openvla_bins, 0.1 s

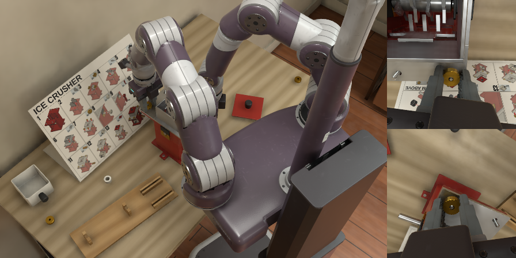R 50 -29 1462, 1 56 83, -6 82 -56, 25. L -146 -79 1497, 0 57 82, -77 53 -37, 25. Base. Camera 1364, 0 -56 -83

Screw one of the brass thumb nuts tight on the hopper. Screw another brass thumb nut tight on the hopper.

128 128 128 128 128 128 0 128 128 128 128 128 128 0 128 128 128
